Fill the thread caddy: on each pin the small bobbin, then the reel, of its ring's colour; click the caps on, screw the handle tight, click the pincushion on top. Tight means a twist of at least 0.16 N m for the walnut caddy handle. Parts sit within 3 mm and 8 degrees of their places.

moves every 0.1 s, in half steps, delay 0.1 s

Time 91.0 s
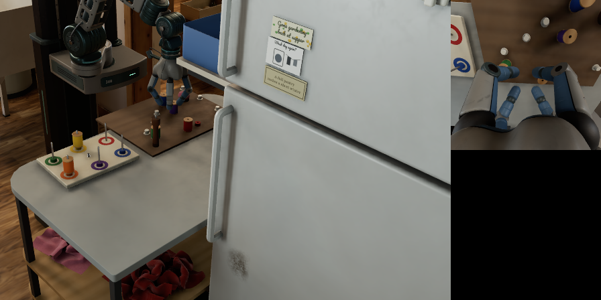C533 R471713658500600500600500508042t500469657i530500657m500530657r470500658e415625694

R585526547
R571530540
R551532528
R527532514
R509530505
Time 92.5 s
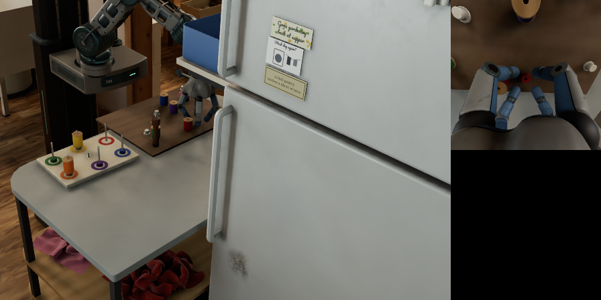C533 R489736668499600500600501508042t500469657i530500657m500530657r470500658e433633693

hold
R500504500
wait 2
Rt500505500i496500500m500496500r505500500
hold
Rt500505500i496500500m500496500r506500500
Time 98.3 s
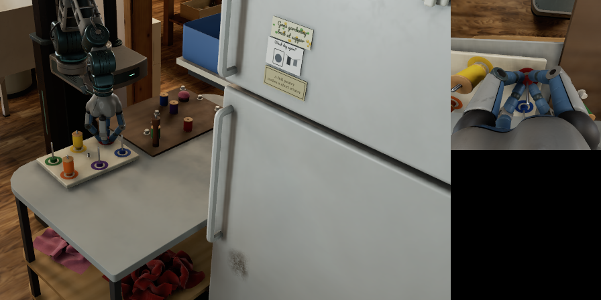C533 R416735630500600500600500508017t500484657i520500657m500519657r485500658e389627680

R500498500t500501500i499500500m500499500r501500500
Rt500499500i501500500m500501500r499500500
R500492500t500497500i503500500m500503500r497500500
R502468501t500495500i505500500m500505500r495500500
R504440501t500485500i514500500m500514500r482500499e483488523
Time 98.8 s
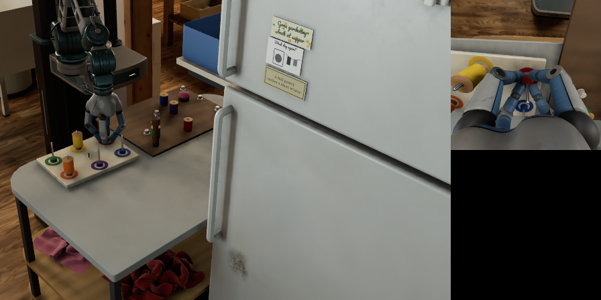C533 R416733630500600500600500508023t500481657i523500658m500522657r482500658e388626682

R511418504500494500500i510500500m500510500r485500499
R523406507500490500500m500507500
R546412515502482501500
R561424521502474501500
R574436526502468501500
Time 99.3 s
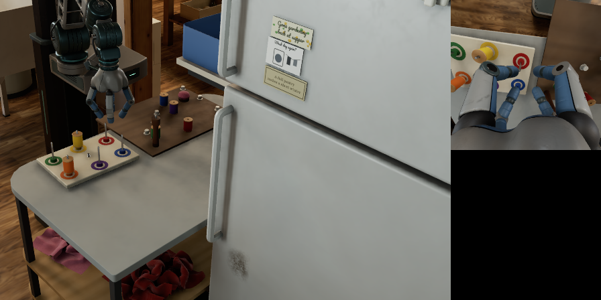C533 R425711633500600500598500520046t500467658i533500658m500532657r467500657e387622690

R581442529500464500500
R585450530500464500500
R585458530500464500500
R579474528502466501500
R572488525502470501500
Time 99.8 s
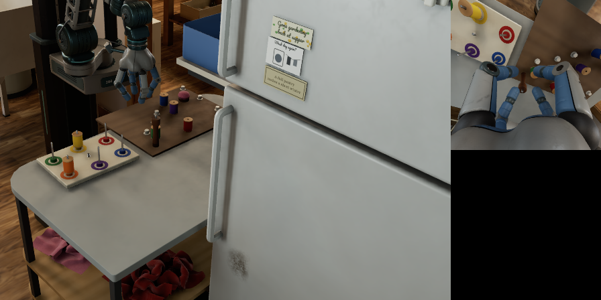C533 R446698640499600500587501550046t500467658i533500658m500533657r467500657e397622692

R553506518501476498500
R538524512499484497500
R521546508500490500500
R513560505500494500500
R507562503
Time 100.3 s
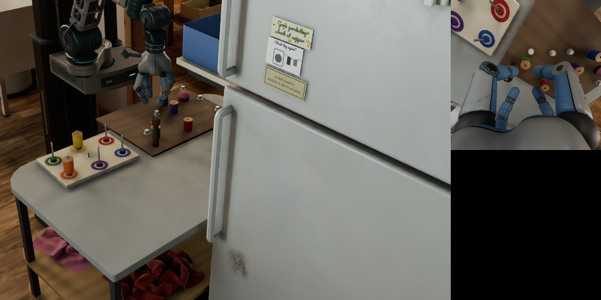C533 R455707643499600500579500562046t500467658i533500658m500533657r467500657e403624690

R504556501
R502550501
R500546500
R498540499
R498534499
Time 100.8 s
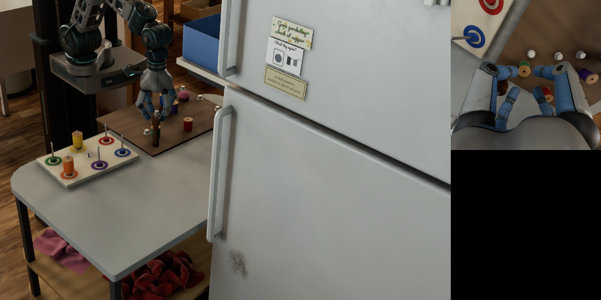C533 R456720644500600500579500562046t500467658i533500658m500533657r467500657e406626687

R500520500
hold
hold
hold
R497508497500492500500
R495518496500486500500
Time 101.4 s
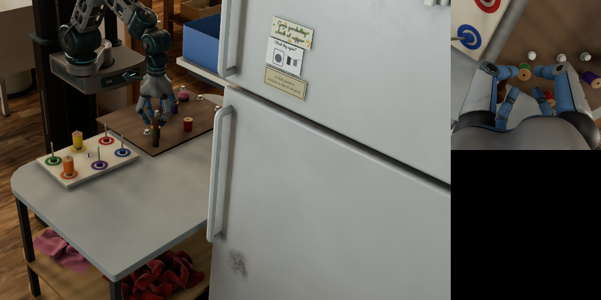C533 R456723643500600500578500562046t500467658i533500658m500533657r467500657e407627687

R495536496500488500500
R496548499500492500500
R498544499
R500530500e504514491
R500516500
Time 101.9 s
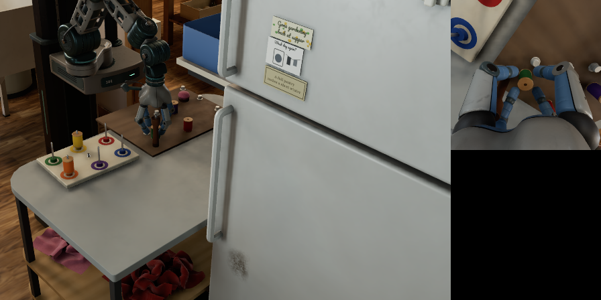C533 R455732643500600500573500568046t500467658i533500658m500533657r467500657e409630684

hold
hold
hold
hold
Rt500505500i495500500m500495500r504500500
hold
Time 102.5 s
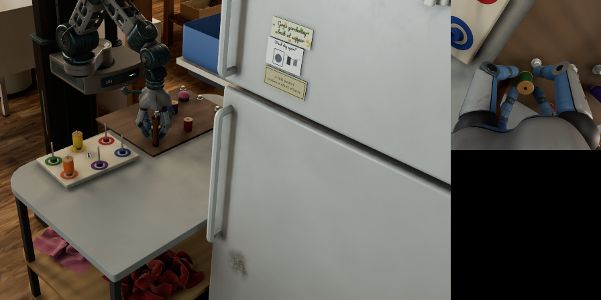C533 R455734643500600500573500568044t500468658i532500658m500532657r468500657e409630683

Rt500505500i495500500m500495500r504500500
Rt500505500i494500500m500495500r504500500
Rt500505500i495500500m500495500r504500500
Rt500505500i494500500m500495500r504500500
Rt500505500i494500500m500495500r504500500
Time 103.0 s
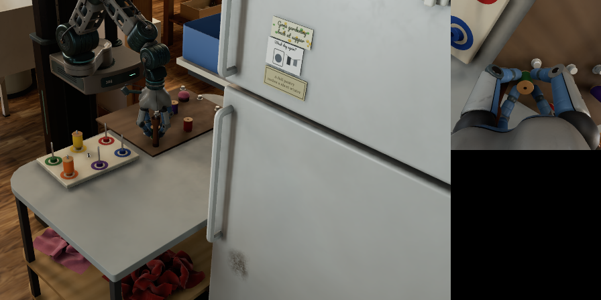C533 R455734643500600500573500568029t500476658i524500658m500525658r474500657e409630683

Rt500500499i494500500m500500499r499500500
Rt500502499i498500499m500498499r501500499
Rt500505498i495500497m500493497r506500498
R500482500t500508498i492500496m500489496r511500496
R500452500
R500420500t500506497
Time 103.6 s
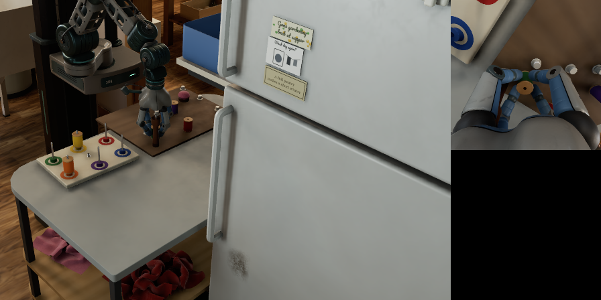C533 R455731643500600500573500568027t500478658i520500657m500523657r475500657e407629685

R500400500t500507497i492500496m500489496r510500496
R494396498500502500500i491500495m500488495r512500495
R485402490502504501500t500508497i490500495m499487495r513500495
R472426483502508501500t500508496i490500495m499487494
R461458474502510501500m499487494
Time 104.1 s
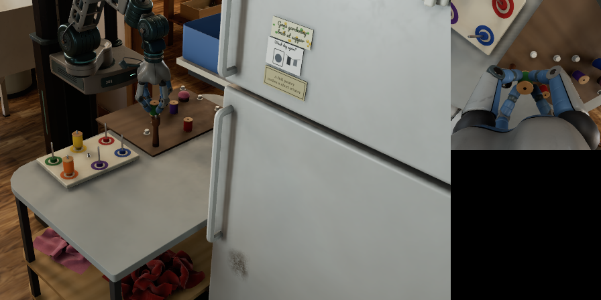C533 R453706641501600500575500567026t500478658i520500657m500523658r475500657e401624690

R441482463500514500500m499487494r513500494
R421498449499520502500
R409504442501524503500
R405506440502524501500
R405506440500524500500
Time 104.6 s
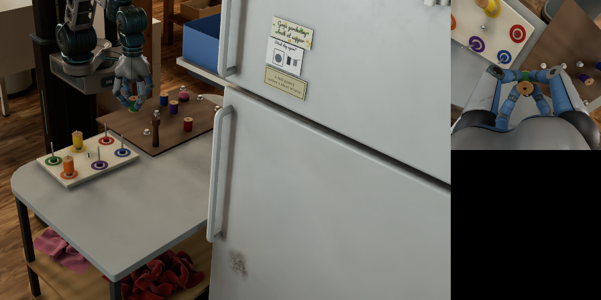C533 R434703630500600500585500553026t500478657i520500657m500523657r475500657e392624686

R405504440498524499500
R407504441499524502500m499487495
R405504440499524502500m499487495e463516469
R406506438500524500500m499487495
R405506440500524500500m498486494
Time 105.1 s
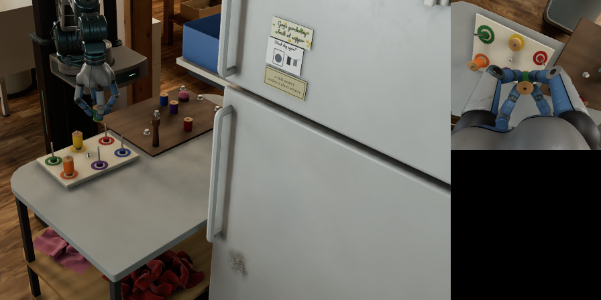C533 R409704614500600501594500534026t500478657i520500657m500523658r475500657e383627679

R409506442499524502500i490500496m498486494
R412506443497522501500m498487494
R420510450498520499500m498487494
R436516461498516499500m498487494
R461522474499510502500m498487494
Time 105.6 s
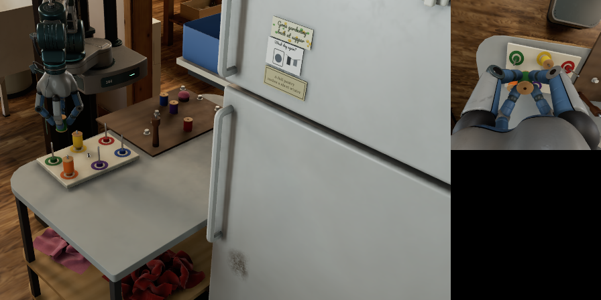C533 R386707599500600501599500514026t500478657i520500657m500523658r475500657e375633669

R483528487499506502500m498487494
R497524497m498487494
R500512500m498487494
Rm498487494
Rm498487494
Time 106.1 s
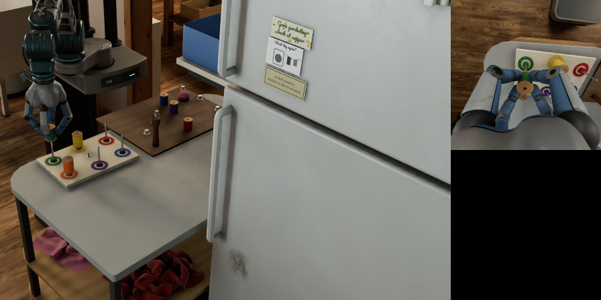C533 R383712597500600500599500510026t500478657i520500657m500523658r475500657e375635667

Rm498487494
Rt500508497m498486494
Rm498486494
R499502502m498486494
R499510504m498486494
R498516506m498486494
R500518504i491500496m498486494
R501522503m497486494
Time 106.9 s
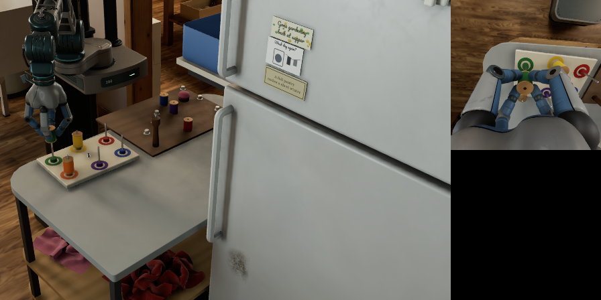C533 R382714598500600500599500510026t500478657i520500657m500523658r475500657e375634668

R500534500m497486494
R500548500m497486494
R500552500m497486494
R500548500m497486494
R499536502m497486494
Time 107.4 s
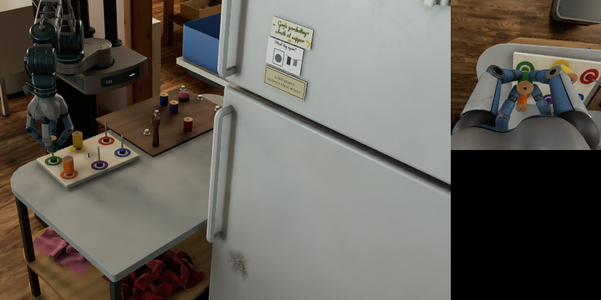C533 R382725598500600501599500510026t500478657i520500657m500523658r475500657e375637665

R500522500m497486494
R500510500m497486494
Rm497486494
Rm497486494
Rm497486494r513500494
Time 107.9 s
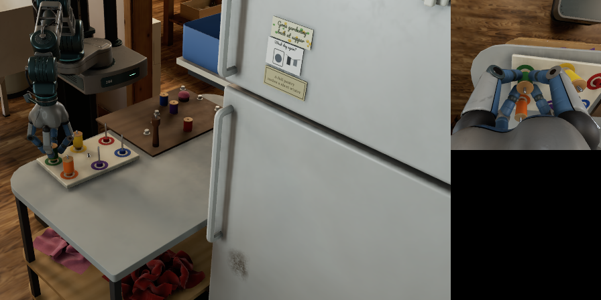C533 R382729598500600500599500510026t500478657i520500657m500523658r475500657e375638664

Rm497486494
Rt500504498i496500498m499493497r507500497
R500500500t500501500i499500500m500501500r500500501
Rt500498500i502500500m500502500r498500500
R500498500t500496500i504500500m500504500r496500500
R500482500t500490500i512500500m500509500r491500500
R500452500t500491500r491500500
R505426504m500505500r497500500
R515410510i503500500
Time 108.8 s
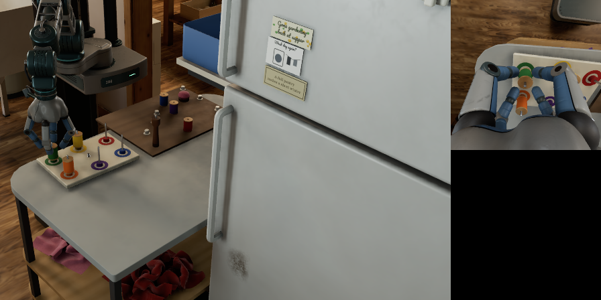C533 R383720598500600500599500510047t500467657i532500658m500533658r466500658e375635667

R533412519
R553426531
R570448542500502500500e521476536
R583468551
R586482556
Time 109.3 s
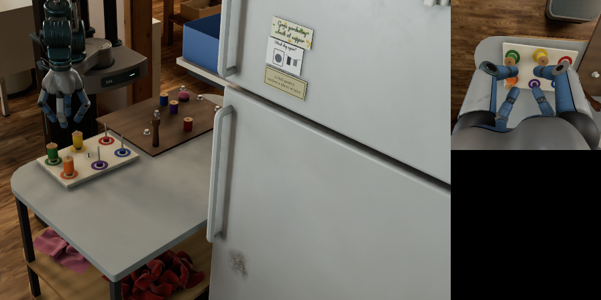C533 R397703607499600499600501509047t500467657i533500658m500533658r467500658e380628676

R592488556503502499500
R592490556
R592492556
R592494556500502500500
R592496556
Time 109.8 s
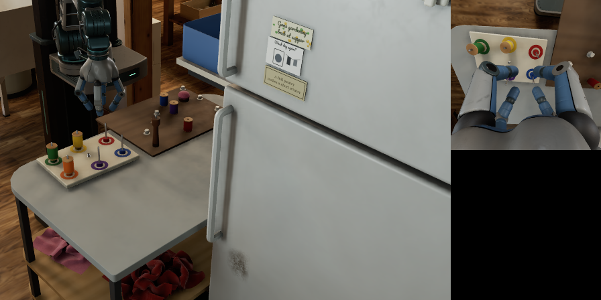C533 R421701622500600500600500508047t500467657i533500658m500533658r467500657e389624685

R592498556
R590502556
R591506554501502498500
R590510556
R590514556500502500500
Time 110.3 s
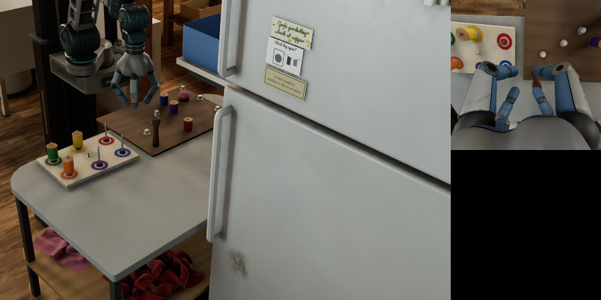C533 R445702636500600500600500506047t500467657i533500658m500533658r467500657e399622690

R590518556502502501500
R590524556
R587532552501502498500e548512503
R583538551e549514501
R581544550e555516502
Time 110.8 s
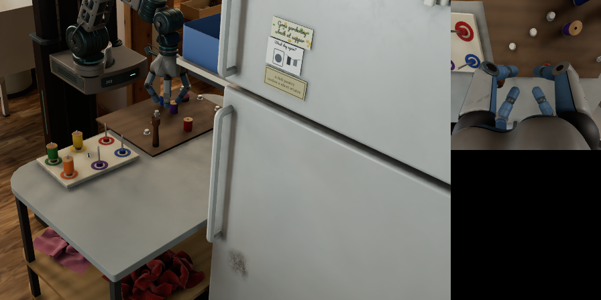C533 R469709651500600500600500504047t500467657i533500658m500533658r467500658e413625692

R571548544
R556550534500502500500
R535544522
R518538509
R504526501
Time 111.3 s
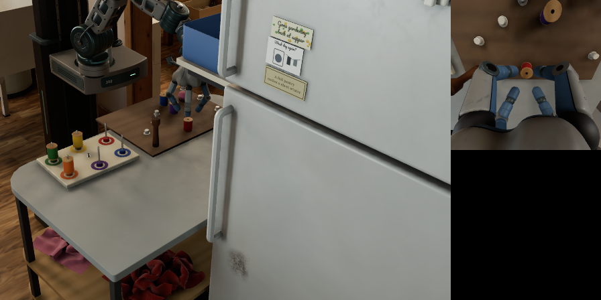C533 R481721658499600500600501503047t500467657i533500658m500533658r467500657e424629692

R498514499
hold
hold
hold
R497516501
R497534503
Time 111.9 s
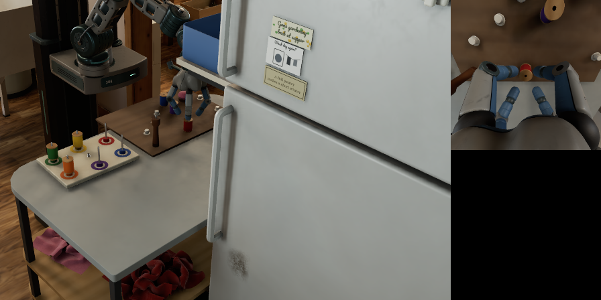C533 R481723658500600500600500503047t500467657i533500658m500533658r467500657e424629691

R497542501
R500540500
R500534500
R500524500
hold
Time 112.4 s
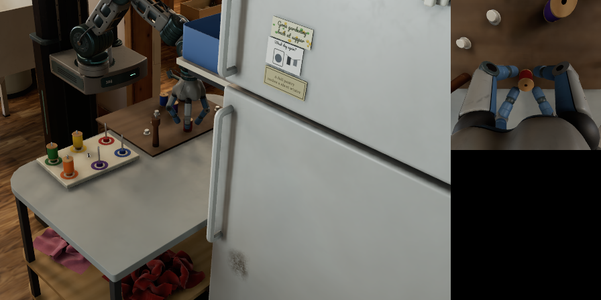C533 R481733659499600500600501503047t500467657i533500658m500533658r467500657e427632689

R500502500
hold
hold
Rt500505500i495500500m500494500r505500500
hold
Rt500505500i495500500m500494500r505500500
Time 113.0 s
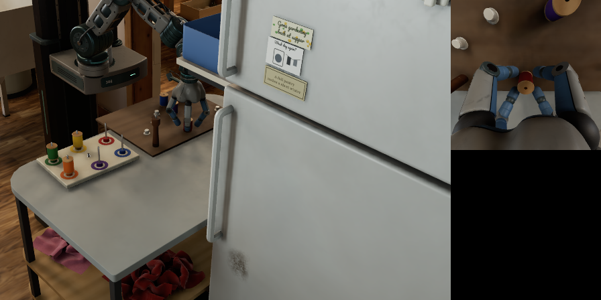C533 R481734659500600500600500503040t500470657i530500658m500529658r470500658e427632689

Rt500505500i495500500m500494500r505500500
Rt500505500i495500500m500494500r505500500
Rt500505500i495500500m500494500r505500500
Rt500505500i495500500m500494499r505500500
Rt500500499i495500500m500499499r500500499
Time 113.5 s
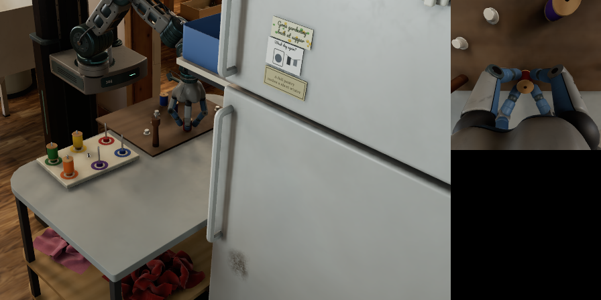C533 R481733659500600500600500503029t500476658i523500658m500523659r475500658e427632689

Rt500502499i498500499m500496498r503500499
Rt500506498i494500497m500491496r508500497
R498486499t500509497i490500495m500486494r513500495
R493460497
R476440491i490500495
R452434480
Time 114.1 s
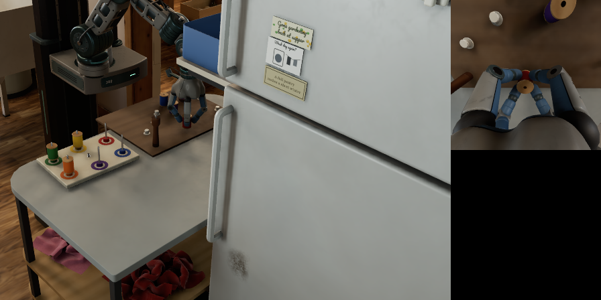C533 R479726658500600500600500503027t500477658i522500657m500522658r477500658e423629691

R430436469500500500500t500509496i489500495m500485494r513500494
R418442462
R411452460r514500494
R407462458
R405468457
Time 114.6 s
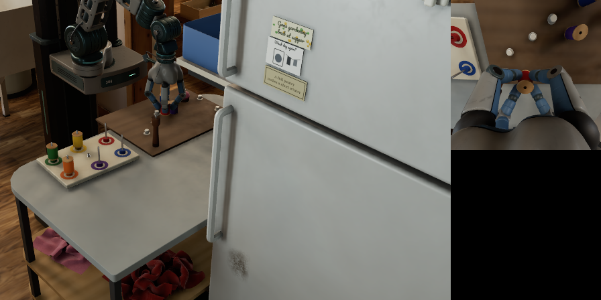C533 R458712648500600500600500504026t500477658i521500657m500522658r477500658e405623692

R402472459
R403478457
R401484456e444498496
R401488456e447500493
R403490457
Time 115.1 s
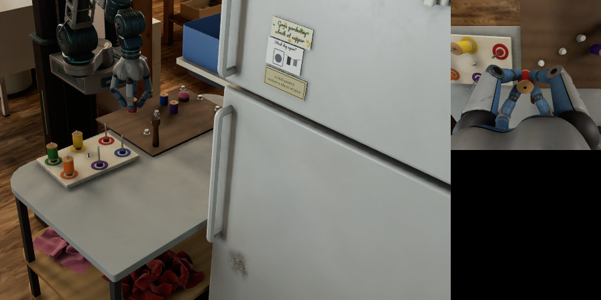C533 R431707637500600500600500504026t500477658i521500657m500522658r477500658e390621692

R416498462
R434508471
R458518482
R479526492
R496524499
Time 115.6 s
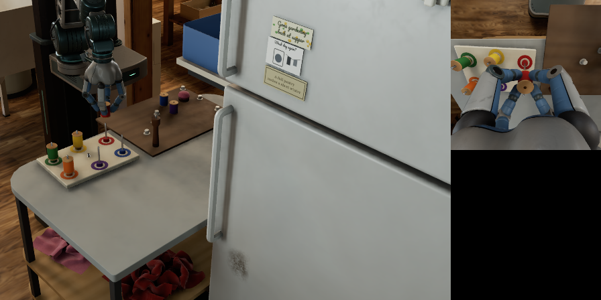C533 R416710630500600500600500504026t500477658i521500657m500522658r477500658e384622690

R500514500
hold
hold
hold
R502508501
R501518503
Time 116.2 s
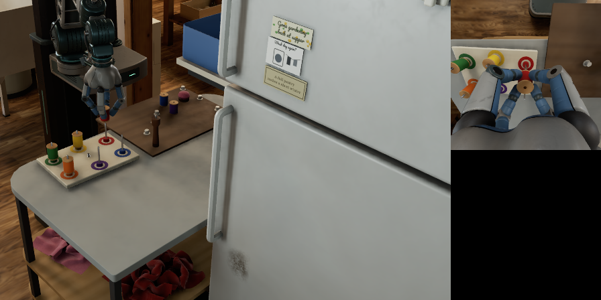C533 R417712630500600500600500503026t500477658i521500657m500522658r477500658e384622690

R501522503
R500522500
R500532500
R500546500
R500552500m499485493
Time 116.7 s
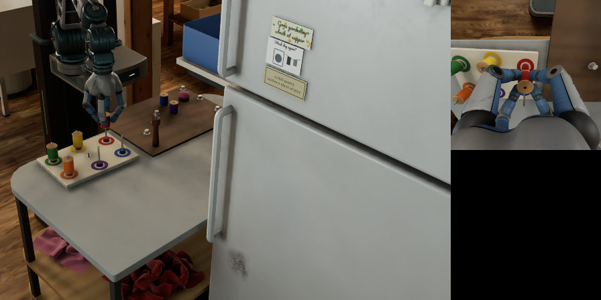C533 R417721631500600500600500503026t500477658i521500657m500522658r477500658e386623687

R500548500
R499536502
R500522500
R500510500
hold
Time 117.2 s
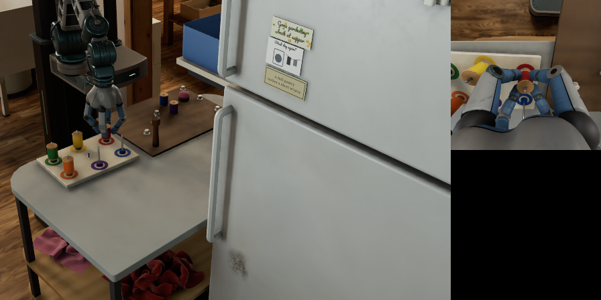C533 R417729630500600500600500503026t500477657i521500657m500522658r477500658e387625684

Rm499485493
Rm499485493
Rm499485493
Rt500504498i494500498m499492497r507500497
R500500500t500501500i501500500m500501500r501500500
R500498500t500498500i502500500m500502500r498500500
R500498500t500496500i504500500m500504500r496500500
R502480501t500490499i510500499m500511499r490500499
R501450503t500491500i509500500m500510499
R506428507t500495500m500506499r495500500
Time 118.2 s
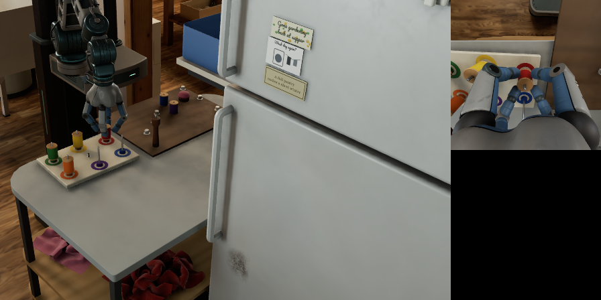C533 R417724631500600500600500503045t500468657i530500657m500532658r468500657e386624686

R513422516
R525440529
R537468542
R551492558502502501500
R565504572
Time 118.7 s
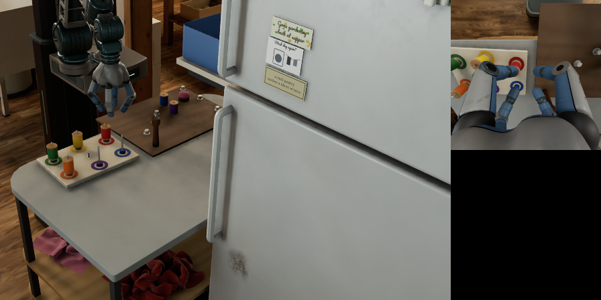C533 R424712640500600500600500503048t500467657i533500657m500533657r467500658e386620695

R572508581
R573510583e516496521
R572510585500502500500
R572508585
R575508584
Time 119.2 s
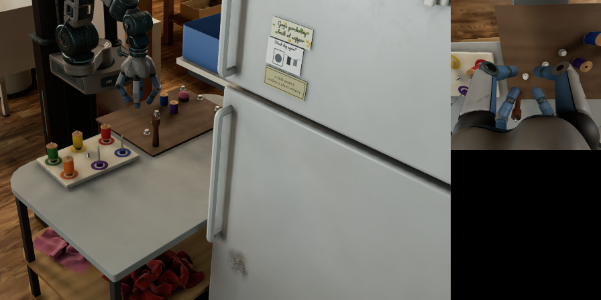C533 R444714661499600499600501501048t500467657i533500657m500533657r467500658e391619701

R573510583503502499500
R571510583
R571510583
R563512571
R549518557
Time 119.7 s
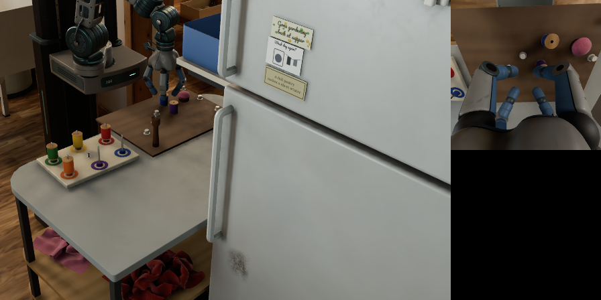C533 R462717683499600500600501500048t500467657i533500657m500533657r467500658e402619705

R533524536
R515530516
R505526504
hold
R500502500
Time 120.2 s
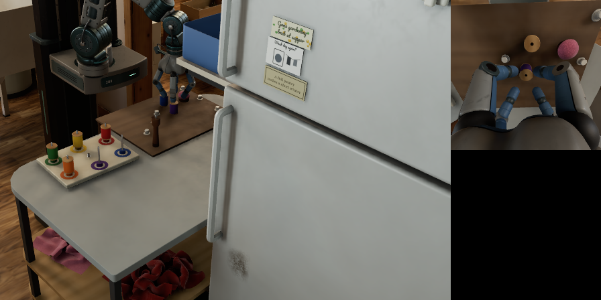C533 R467723688500600500600500500048t500467657i533500657m500533657r467500658e408620705

R498500499
R498500499500502500500
hold
hold
R500516500
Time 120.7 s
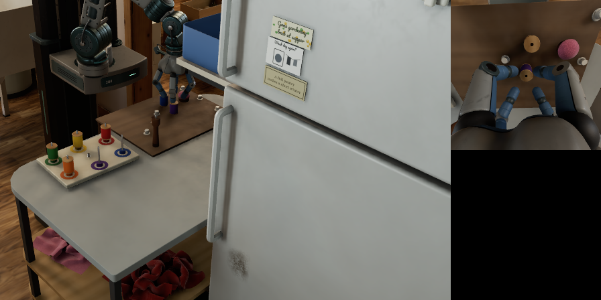C533 R466723687500600500600500499048t500467657i533500657m500533657r467500658e408620705

R499534502
R501544503
R500542500
R500532500
R500522500
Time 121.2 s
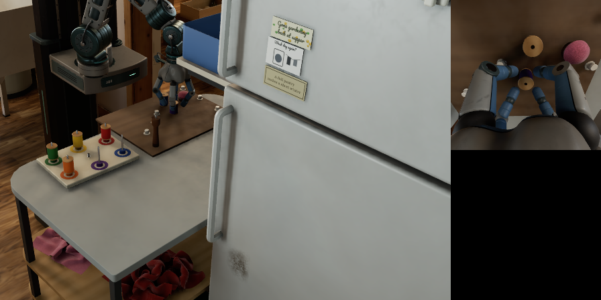C533 R466732688500600500600500500048t500467657i533500657m500533657r467500658e413621703

R500512500
hold
hold
hold
Rt500505500i495500500m500495500r505500500
hold
